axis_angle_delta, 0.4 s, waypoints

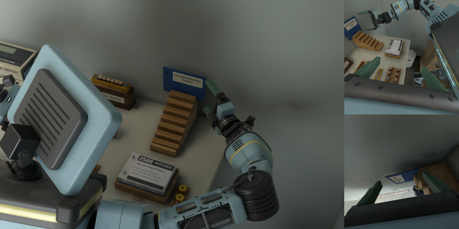R 672 -365 154, 80 60 1, 0 2 -100, 110. L 365 61 255, -2 -84 -54, -98 11 -14, 110. Base. Camera -530 -492 1295, 69 14 -71, 20 -98 0

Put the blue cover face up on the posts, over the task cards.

right position: 2.9 2.3 -0.1
left position: 0.0 0.0 0.0
